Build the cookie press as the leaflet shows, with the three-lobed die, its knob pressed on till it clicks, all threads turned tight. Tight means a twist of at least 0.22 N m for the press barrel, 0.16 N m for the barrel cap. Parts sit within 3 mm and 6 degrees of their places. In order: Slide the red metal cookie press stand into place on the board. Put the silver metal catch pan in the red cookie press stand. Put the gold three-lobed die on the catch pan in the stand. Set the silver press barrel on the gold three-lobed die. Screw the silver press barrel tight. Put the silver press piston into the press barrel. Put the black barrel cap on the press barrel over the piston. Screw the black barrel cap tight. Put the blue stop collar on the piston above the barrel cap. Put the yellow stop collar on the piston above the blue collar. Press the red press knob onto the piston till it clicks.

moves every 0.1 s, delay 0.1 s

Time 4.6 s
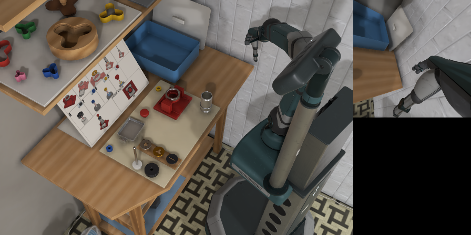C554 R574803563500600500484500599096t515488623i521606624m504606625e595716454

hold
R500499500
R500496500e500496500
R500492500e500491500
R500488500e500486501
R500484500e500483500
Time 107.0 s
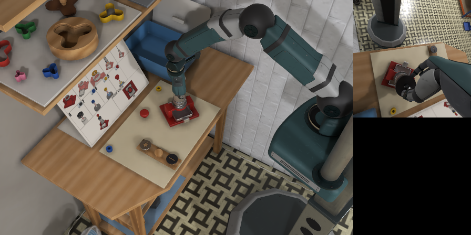C554 R497811518515580558481560422025t515522624i515579625m507544567e552695478

R491501505500555500500
R492501507500554501500
R494500508501554501500
R496500509500555500500
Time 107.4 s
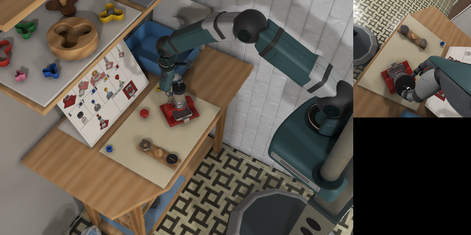C554 R495811519549580534435560454024t514522624i515579625m507544567e549702482

R498501510500555500500t502503499
R500501510500554500500
R502500510500555500500
R503500509500555500500t502503500
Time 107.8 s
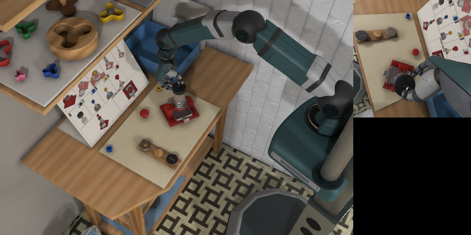C554 R495811522559579487422561517024t514522624i515579625m507544567e550705487

R505500508501555500500
R507500507501554500500t503503500
R508500505500555500500i500497500
R508500504500555500500
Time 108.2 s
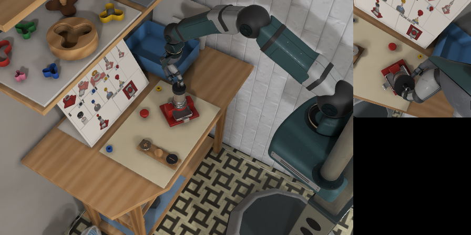C554 R497811524525580445467560573024t514522624i515578625m507544567e554702490

R509500502500554500500
R509500500500555500500
R508500498500555500500t504504500i500498500
R508500496500554500500
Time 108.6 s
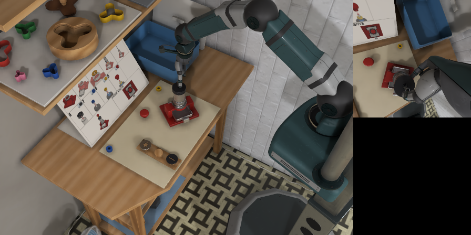C554 R499811524482580443523560577025t513521624i515577625m507544567e558695489

R507500495500555500500
R506501493499555499500
R505501492499555499500
R503501491500554500500
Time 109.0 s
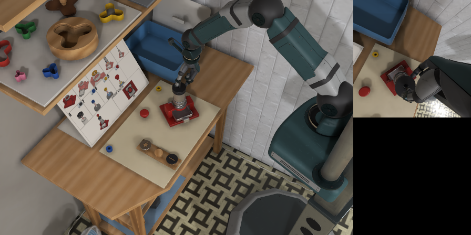C554 R500811522443580480575560527026t515520625i515578625m507544567e560690485

R502501490500554500500
R500500490499550499500
R498501492500544499500
R498501495500528500500
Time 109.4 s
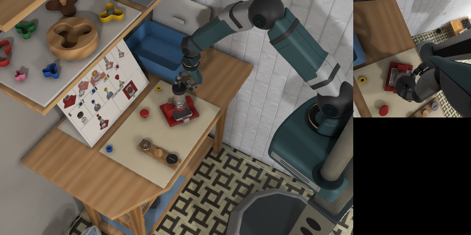C554 R500812520443580517577560477025t517521625i515578625m507544567e559688481

R499500498500511500500
Rt500504499
hold
Rt500504499
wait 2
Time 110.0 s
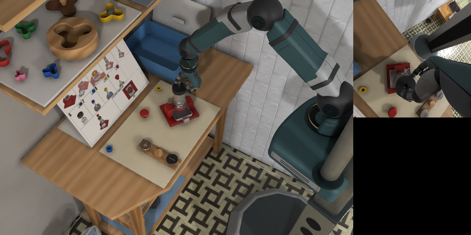C554 R500811520445580522574559469026t516521624i515579625m507544567e558689481

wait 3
Rt500503500i500497500
Rt500501500i500499500
Rt500499500i500501500
Rt500497500i500503500
Rt500495500i500505500
Rt500490500i500507500m500500503
Rt499491500m500500505
Rt499494500i500501500
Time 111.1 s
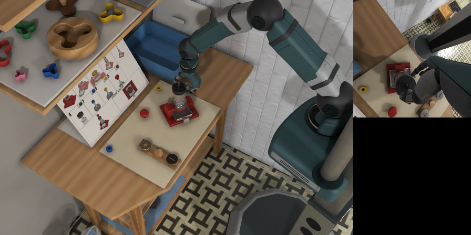C554 R500812520445580523574560470039t516511624i515586625m507544571e558689480

R501500500500499500500t499496500i500500501m500500504
R501500503500486500500t499497500i500500501
R501500506500470500500i500501500
R501500508500457500500
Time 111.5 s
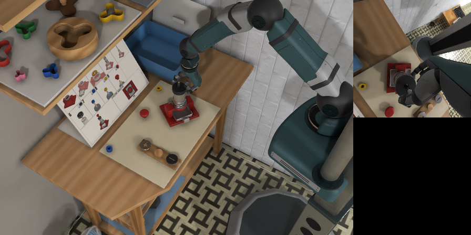C554 R500812521440580505580560493042t515508624i515586626m507544574e559689482

R500500510500449501500t500499500
R498500510500446501500
R496500509500446500500
R495500507500446500500
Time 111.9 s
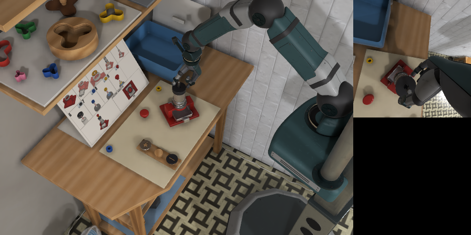C554 R500812523452580464565560547043t515508624i515587625m507544574e560691486

R493500506500446500500
R492500504500445500500
R490500503500445501500
R490500501500446501500
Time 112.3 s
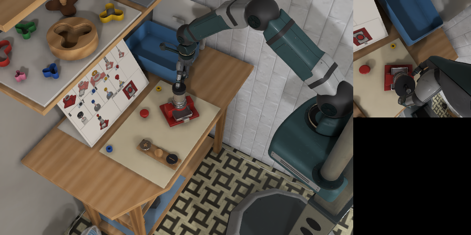C554 R498812524499580440502560580043t515508624i515587625m507544574e557697489

R491500499500446500500
R491500497500446500500
R492500495500446500500
R493500493500445500500
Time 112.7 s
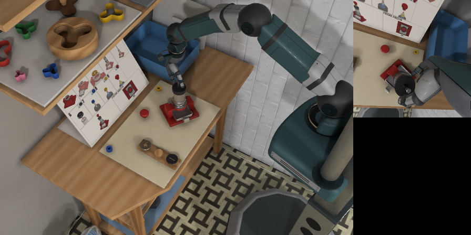C554 R496812523539580454449561561043t515508624i515587625m507544574e553703489

R494500492500445500500
R496500491500446500500
R498500491500446500500
R501500491500446500500
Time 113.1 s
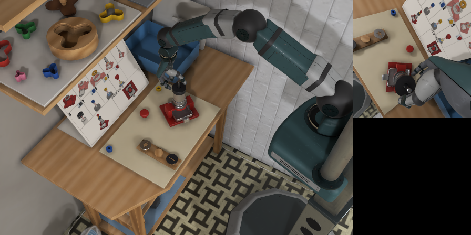C554 R495812521560580503421560495043t515508624i515587625m507544574e550705486

R502500490500445500500
R504499491500446500500
R506500492500446500500
R507500494500446500500
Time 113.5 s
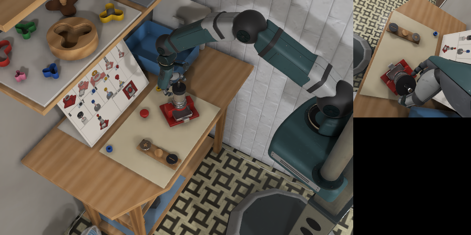C554 R495812519543580542443560444043t515508624i515587625m507544574e550700481

R509500495500445500500
R509499497500445500500
R510499499500446500500
R510500501500446499500
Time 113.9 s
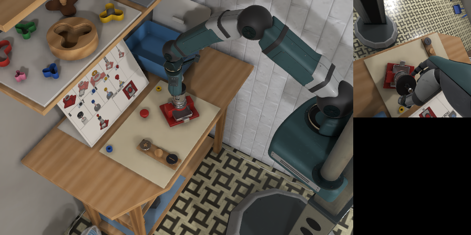C554 R498812518492580560511560421043t515508624i515587625m507544574e553694478

R509500502500446499500
R508500504500450500500
R506500505500457500500t500503500i500497500
R504500503500473500500t500504500i500495500
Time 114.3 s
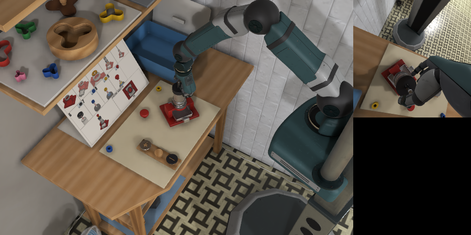C554 R500812519456580541559560446041t515509624i515585625m507544574e556689479

R501500501500489500500t500504500
Rt500504500i500495500
Rt500504500i500495500
Ri500495500
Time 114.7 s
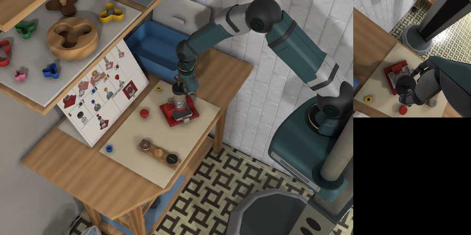C554 R500812519454580539561560449034t515513624i515580626m507544574e557689479

Rt500503500i500501500
Rt500504500i500501500
Rt500504500
Rt500504500
Rt500504500
Rt500504500
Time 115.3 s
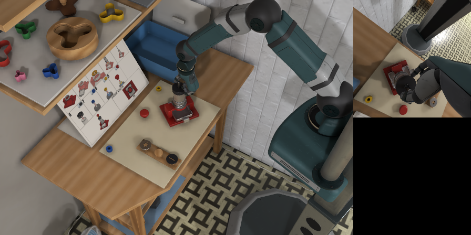C554 R500812519454580539561560449030t515518624i515581626m507544574e557689479

Rt500504500
Rt500504500
Rt500502500i500496500
Rt500503499i500494499m500500497
Rt500503499i501493499
Rt500504499m500500497
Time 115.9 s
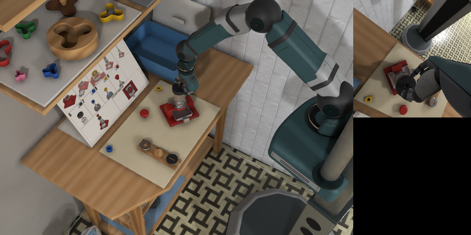C554 R500812519454580539561560449026t515521624i515580625m507544572e557689479

Rm500500497
R500500500500500500500m500500497
Ri500495500m500500497
Rm500500498
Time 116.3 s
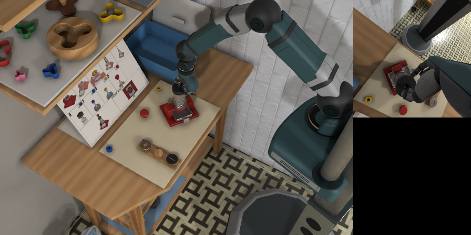C554 R500812519454580539561560448025t515522624i515579625m507544569e557689479

hold
Rm500500499
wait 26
R500500500500501500500
R498500498500514500500
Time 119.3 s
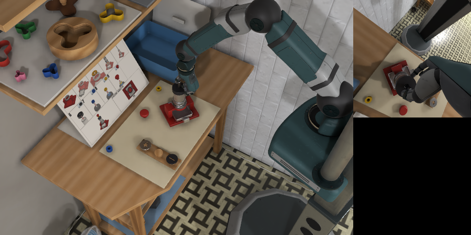C554 R500812519456580540560560446025t515522624i515579625m507544567e557689479

R495500496500530500500
R493500496500543500500
R491500497501551500500
R490500498501554501500
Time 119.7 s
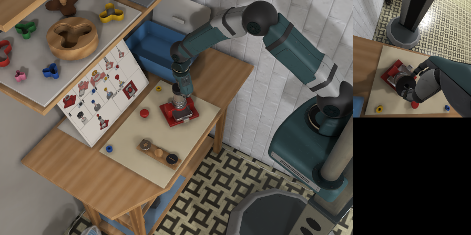C554 R498812518485580558522560423025t515522624i515580625m507544567e553692478

R490500500501555501500
R490500503500554500500
R491501505500554500500
R493501507501555501500
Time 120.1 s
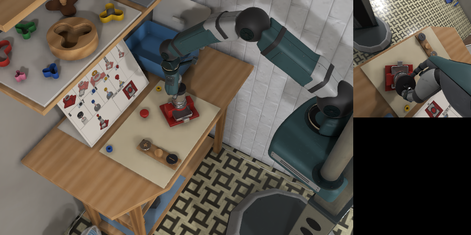C554 R496812518532580551459560432025t514522624i515580625m507544567e550699480

R494500508501555501500
R496500509500555500500t502503500
R498500510500554500500
R500500510500555500500
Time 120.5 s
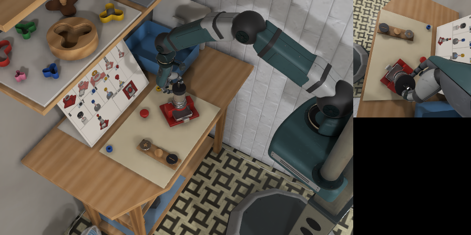C554 R494812521560580511422561484025t514522624i515580625m507544567e549705484

R502500510501555501500
R504500509501554500500
R505500508500554500500t503503500
R507501507500555500500
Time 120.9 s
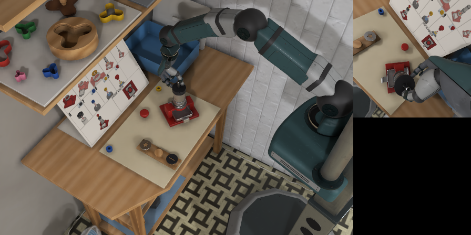C554 R496812523545580460441560553024t513522624i516578625m507544567e552705489

R508500505500555500500i500496500
R508500503500555500500i500498500
R508500501500555500500t504504500
R509501500500555500500t506504500
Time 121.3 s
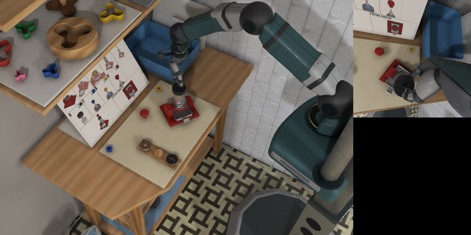C554 R498812524507580440491560579024t512522624i515577625m507544567e556699490

R509501498500554500500
R508500496500555500500i499498500
R506500495500555499500
R504501494499554499500t504506499i500496499
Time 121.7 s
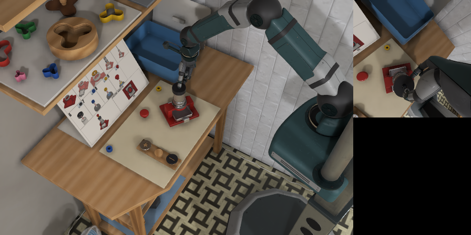C554 R500812523461580455552560561023t511522624i515576625m507544567e560692487

R502501493500554500500i501495499
R501501492500555500500
R500501491499555499500
R498501492499551499500i500497500
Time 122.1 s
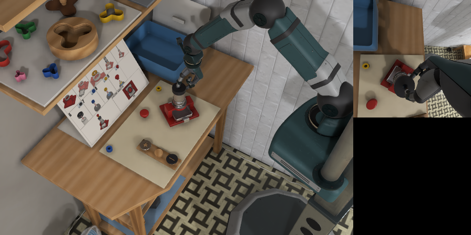C554 R501812520440580498580560504019t508526623i516575625m507544567e560689483

R497501495499544499500
R497501498500528500500i500497500
R498501501500511500500t507502501
Ri500497500
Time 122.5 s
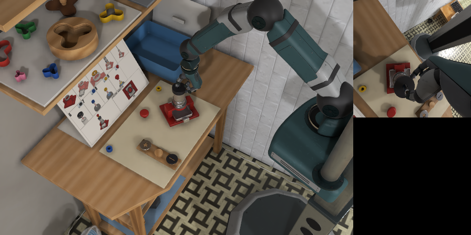C554 R501812519444580523574560470017t508527623i516575625m507544567e558688480

Rt507502501
Ri500496500
Rt508503500
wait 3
R500500501
hold
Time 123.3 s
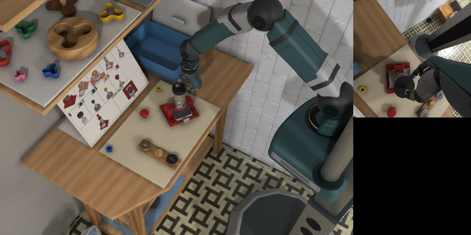C554 R501812519444580523574560470017t508528623i515574625m507544567e558688480

Ri500496499
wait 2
Rt507497501i500499500m500500502
Rt507488502i500506501m500500505
Rt507483501i500509500m499500506
Rt508483501i500509500m499500506
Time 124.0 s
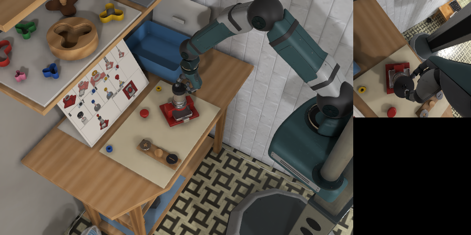C554 R500812519444580523574560470028t510518624i515579626m507544571e558688480

Rt507488500
R500500500t502495500i500502500
Rt500499500
R500500500500497500500t499497500i500505500
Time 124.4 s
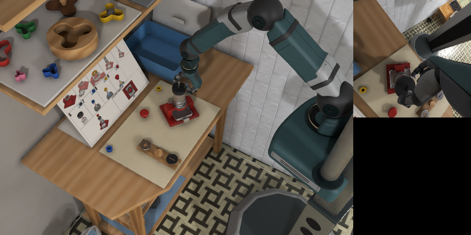C554 R501812519444580523574560470041t516508624i515584625m506544575e558688480

R500500504500484500500
R501500507500470500500t499498500
R501499509500460500500i500501500
R500498509500454500500
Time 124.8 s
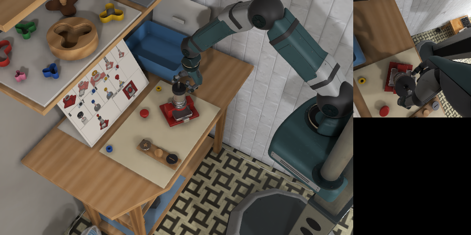C554 R501812521440580494580560508046t515505624i515588625m506544575e559689483

R498499509500452500500
R497500508501452501500
R496500506505452504500
R495499505509453508500
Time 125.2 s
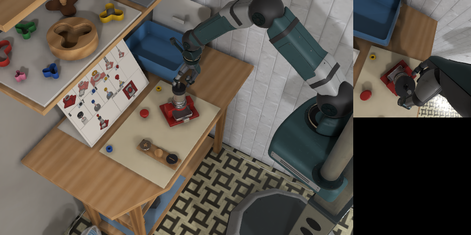C554 R500812523453579461558561555046t515505624i515588625m506544575e560690486

R495500502514455510500
R495503499518456511500
R496504496521457509500
R497505495523458507500
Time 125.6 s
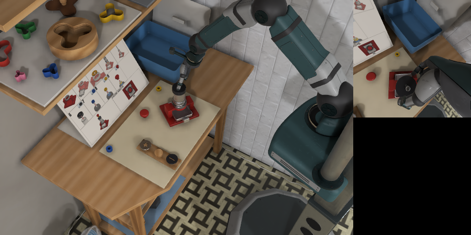C554 R498813523473586458491542591046t515505624i515588625m506544575e562688485

R497506494525459506500
R498507494526462505500
R499505496524471505500
R500503497519481506500t500505500i500495500
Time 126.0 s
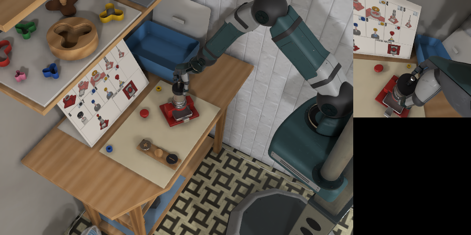C554 R498816522482597481445506583046t515505624i515588625m506544575e562688484

R500501498510491504500
Rt500505500i500495500
Rt500504500i500495500
R500500500500500500500t500504500i500495500
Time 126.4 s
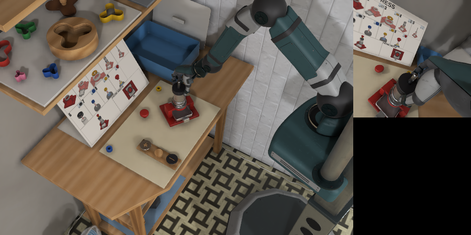C554 R498816521481597486441500580037t515511624i515582625m506544575e561688484

Rt500504500i500495500
Rt500499500i500499500
Rt500505500i500494500m500500499
Rt501511499i501488499m501500497
Rt501516498i501484498
R500500500499502501500m500500497
R501500500496508506500t501517498i502483497m500500497
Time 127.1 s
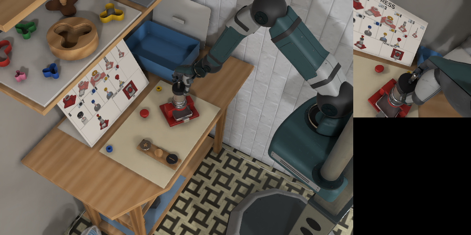C554 R498816521481597486441500581033t515513624i515579625m507544572e561688484

R502501501493515511500m500500497
R504502501492519516500m500500497
R504502500492520520500t503517498m500500497
R504502500492520522500
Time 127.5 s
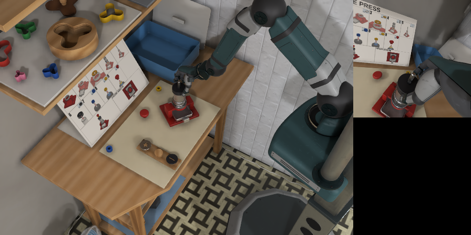C554 R498816521459590483461500592033t514513624i516578625m506544568e560690485

R504503500493518523500m500500497
R504503500495514523500
R503503500497511520500t502512499i501488499
R502502500498506512500t500504500i500497500m500500501
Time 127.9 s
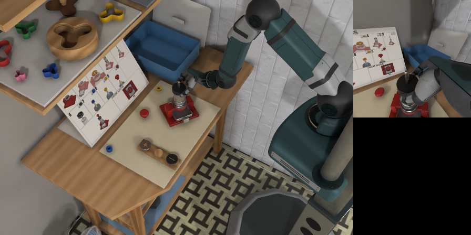C554 R499817521427567489486500599033t514513624i515578625m506544565e557697489

Rt499499500i500501500m500500502
Rt499497500i500503500
Rt500496500i500503500
hold
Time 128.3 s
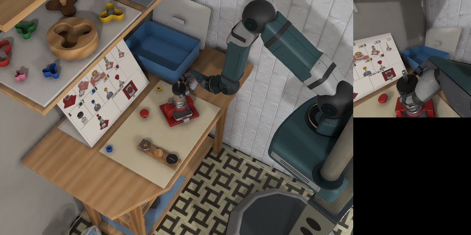C554 R499817521424564490487500599039t514509624i515582626m506544567e556698489

Rt500499500i500502500m500500501
Rt501500500m500500504
R499499500501498497500t501499500i500503500m500500505
R497498501503493487500m500500505
R496497501505487477500
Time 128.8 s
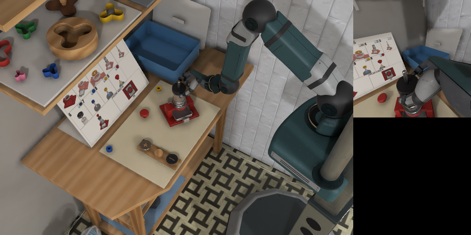C554 R498817522430571488483499598041t515508624i515585626m506544572e557696488

R496496500508480471500m500500502
R495496501510475470500
R495497500511474474500m500500501
R496498500510477481500t500505500i500495500
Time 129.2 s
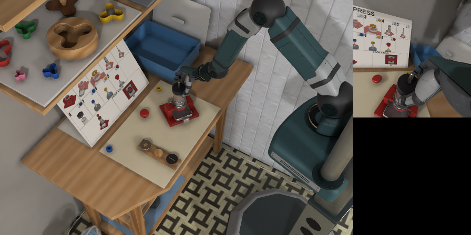C554 R498816521470594484451499587042t515508624i515585626m506544574e561688484

R498498500506487490500
hold
Rt500499500i500495500
R500500500500500500500t500498500i500495500
Ri500499500
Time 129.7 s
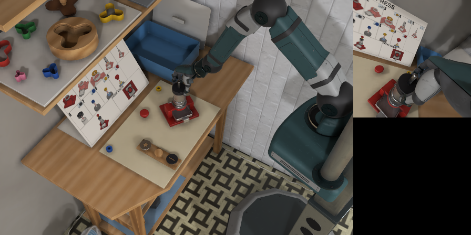C554 R498816522481597486441500581037t515510624i515579626m506544574e561688484

Rt500506500i500495500m500500499
Rt501513499i501489498m500500497
R500501499499502501500t501517498i502484497
R501501500496508505500m500500497
R503501500493515511500t501516498i501483497m500500497
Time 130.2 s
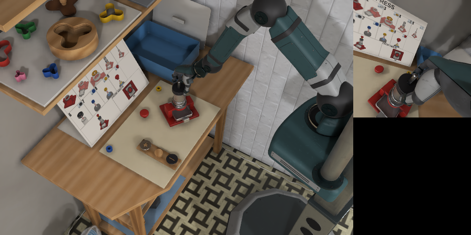C554 R498816522477596484445500583034t514512624i516578625m506544571e561688484

R504501500492519516500t502516498i501483497m500500497
R504502500492520519500m500500497
R505503500492519522500m500500497
R505503500493518524500
